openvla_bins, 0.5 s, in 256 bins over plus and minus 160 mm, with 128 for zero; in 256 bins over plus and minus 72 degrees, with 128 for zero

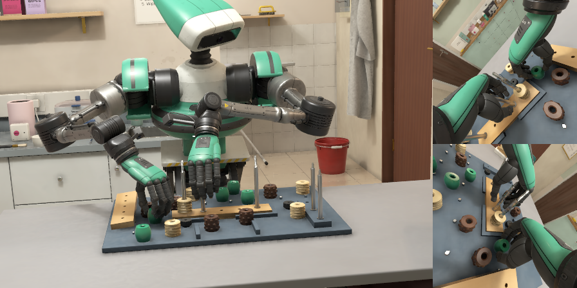R -146 158 1478, 5 98 20, 90 4 -43, 31, tips 15 24 124, 21 70 125, 4 70 125, -12 67 122, -28 69 109. L -37 116 1493, 8 98 17, 17 -19 97, 22, tips 15 -28 125, 21 -65 125, 4 -65 125, -13 -66 122, -28 -67 110. Base. Camera 490, -5 -98 -20

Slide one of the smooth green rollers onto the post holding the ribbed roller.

135 90 123 129 138 130 36 128 136 126 128 122 127 128 124 127 128 127 128 128 127 128 142 71 110 128 129 127 60 128 128 128 128 128 128 128 128 128 128 128 128 128 128 128 128 128 128
